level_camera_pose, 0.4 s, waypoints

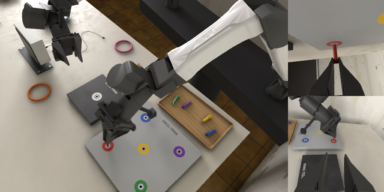R -185 438 441, 42 36 -83, -87 -10 -48, 36. L -78 550 245, -64 58 -51, 61 -2 -79, 11. Camera 1406, 3 81 59, 100 -4 0
R454610360542536417413490452036 L480638311436558449561498421011

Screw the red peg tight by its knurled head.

L481638311420558482521498402006
